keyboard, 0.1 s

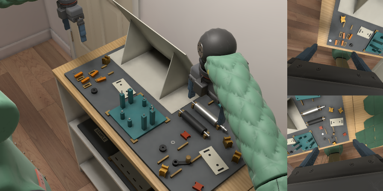R 165 731 643, 0 100 0, 57 0 -82, 110. L -271 824 1110, 5 100 -8, 64 -9 -76, 110. Camera 1033, -1 73 68, 100 1 0

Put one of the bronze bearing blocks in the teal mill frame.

L> d3 r1 s1
